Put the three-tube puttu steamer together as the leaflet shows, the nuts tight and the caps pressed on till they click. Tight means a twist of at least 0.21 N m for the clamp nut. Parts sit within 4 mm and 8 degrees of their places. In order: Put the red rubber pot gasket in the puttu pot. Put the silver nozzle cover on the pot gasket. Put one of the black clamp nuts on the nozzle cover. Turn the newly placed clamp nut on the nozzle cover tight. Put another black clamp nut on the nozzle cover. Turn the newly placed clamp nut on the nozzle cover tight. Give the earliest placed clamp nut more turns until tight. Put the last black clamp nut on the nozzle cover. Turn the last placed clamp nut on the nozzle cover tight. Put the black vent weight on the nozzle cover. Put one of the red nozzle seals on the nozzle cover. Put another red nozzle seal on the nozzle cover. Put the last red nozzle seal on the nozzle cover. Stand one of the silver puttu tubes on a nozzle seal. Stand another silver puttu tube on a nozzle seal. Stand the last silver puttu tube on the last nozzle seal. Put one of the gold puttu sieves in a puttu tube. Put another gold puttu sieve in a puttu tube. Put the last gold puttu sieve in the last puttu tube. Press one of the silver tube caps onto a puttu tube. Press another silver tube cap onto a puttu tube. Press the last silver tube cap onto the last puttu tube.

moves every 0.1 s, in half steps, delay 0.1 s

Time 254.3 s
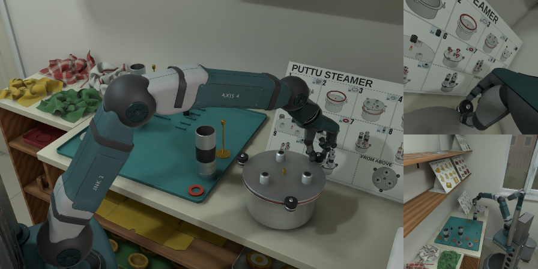C534 R570664468500600500592500538013t509526624i516565626m506545570e464597420

Rt490501500i510499500
Rt486505500i514495500
Rt487508500i512493500
Rt496509500i505491499
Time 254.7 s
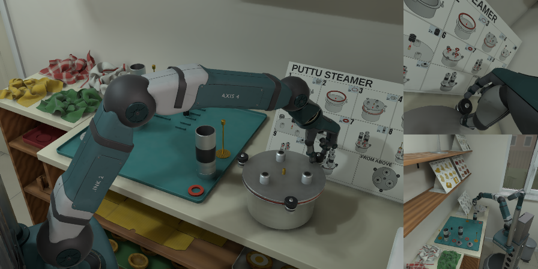C534 R571664467500600500593500538017t508524625i523568626m506545570e464597420

Rt505513499i496488497
Rt512516498i492484495
Rt514511499i492486496
Ri493487496
